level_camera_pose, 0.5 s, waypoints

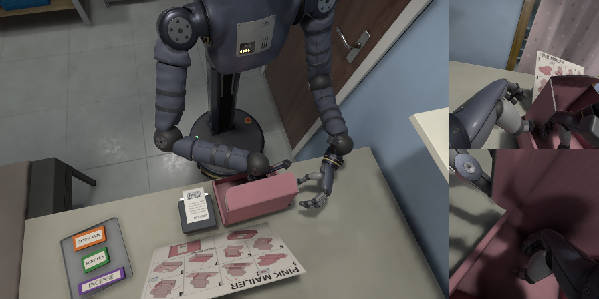R 162 899 183, -3 98 19, 25 19 -95, 36, tips 15 19 125, 20 68 125, 4 72 124, -13 75 122, -27 77 109. L 282 781 170, -82 49 -30, -23 20 95, 50, tips 15 -13 124, 21 -78 126, 4 -79 125, -13 -78 121, -28 -81 109. Base. Camera 1739, 3 92 39, 100 -4 0
R540725296497598519525519405036t500500500i500500500m500500500r500500500l500500500 L570695292418549470477520595050t500500500i500500500m500500500r500500500l500500500 B500500500

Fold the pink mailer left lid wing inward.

R539729297494597524524524406045i501509502m500508501 L563696291418549471475514596039t500495500i500505500m500502500r500503500l500503500
